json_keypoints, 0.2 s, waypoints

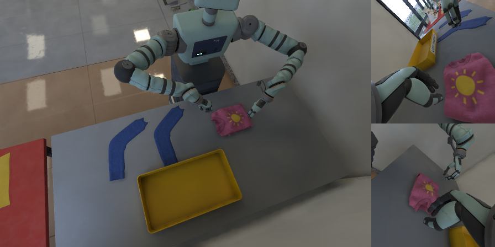R 404 -114 136, 0 1 -100, 43 90 1, 13, tips 13 27 104, 18 52 105, 3 52 105. L 504 133 136, 0 0 -100, -55 84 -1, 13, tips 13 -27 104, 18 -52 105, 4 -52 105. Base. Camera 788 -390 998, -36 16 -92, 31 95 4
{"right": {"points": [404.0, -114.7, 256.0, 397.2, -128.3, 135.9, 411.1, -98.8, 136.2], "thumb": [12.8, 26.9, 104.0], "index": [17.6, 52.1, 105.2], "middle": [3.4, 52.3, 105.3]}, "left": {"points": [503.8, 133.7, 255.7, 495.3, 146.8, 135.5, 513.4, 119.3, 135.8], "thumb": [13.1, -26.6, 104.4], "index": [17.6, -52.3, 105.0], "middle": [3.5, -52.0, 105.1]}, "base": [0.0, 0.0, 0.000]}

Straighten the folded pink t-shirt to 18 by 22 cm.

{"right": {"points": [407.1, -146.2, 260.7, 399.0, -160.5, 140.7, 414.4, -131.3, 140.8], "thumb": [12.9, 26.7, 104.0], "index": [17.6, 52.3, 105.3], "middle": [3.4, 51.6, 105.0]}, "left": {"points": [496.7, 177.2, 260.2, 486.3, 190.4, 140.2, 506.1, 163.9, 140.2], "thumb": [13.1, -26.3, 104.4], "middle": [3.5, -52.1, 105.0]}, "base": [-0.1, 0.0, 0.000]}
